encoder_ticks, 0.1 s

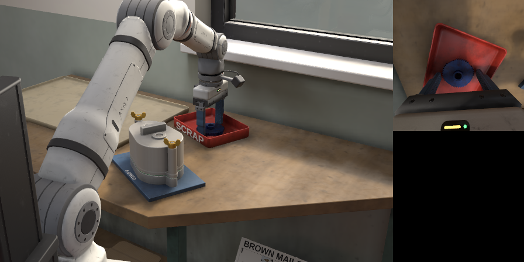R joints 12 48 68 0 64 99, 717 -146 22, 0 0 -100, -93 37 0, 86. Torso joints 342. Camera -571 -336 573, 90 16 -40, 18 -98 0
2189,2594,2819,2045,2778,3177,86,342

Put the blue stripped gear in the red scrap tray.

2189,2583,2805,2045,2803,3177,86,342
